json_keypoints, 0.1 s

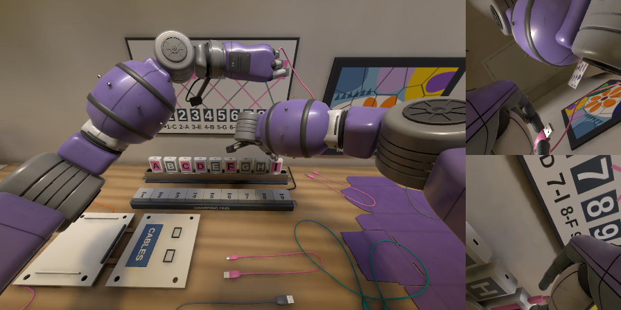R 701 -150 124, 9 -55 -83, 97 -13 19, 12, tips 15 27 124, 15 66 126, 7 43 74, -10 40 68. L 644 -97 399, 79 -61 -5, 61 79 0, 4, tips 17 -34 107, 18 -60 107, 6 -45 63, -10 -43 56. Base. Head 0 33. Camera 200 0 441, 84 0 -54, 0 -100 0
{"right": {"points": [690.7, -83.2, 223.6, 685.6, -147.6, 121.2, 716.8, -151.6, 127.2], "thumb": [15.2, 27.4, 124.5], "index": [15.5, 65.8, 125.8], "middle": [6.6, 43.1, 74.2], "ring": [-10.0, 40.4, 67.5]}, "left": {"points": [548.9, -23.6, 404.7, 651.0, -87.5, 399.0, 636.4, -106.4, 399.1], "thumb": [16.6, -33.6, 106.7], "index": [18.1, -60.2, 107.5], "middle": [6.4, -44.7, 63.0], "ring": [-10.4, -42.9, 55.8]}, "base": [0.0, 0.0, 0.000], "head": [-0.001, 0.571]}

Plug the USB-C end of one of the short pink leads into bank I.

{"right": {"points": [695.1, -63.4, 219.2, 686.3, -143.9, 129.2, 718.2, -145.5, 133.2], "thumb": [15.2, 27.0, 124.5], "index": [15.2, 65.3, 125.9], "middle": [6.6, 43.0, 74.1], "ring": [-10.0, 40.4, 66.3]}, "left": {"points": [548.8, -23.6, 404.6, 649.8, -89.0, 399.0, 637.5, -104.8, 399.0], "thumb": [17.0, -38.3, 104.6], "index": [18.5, -55.9, 105.4], "middle": [6.4, -44.8, 63.0], "ring": [-10.3, -42.1, 56.1]}, "base": [0.1, 0.1, 0.000]}
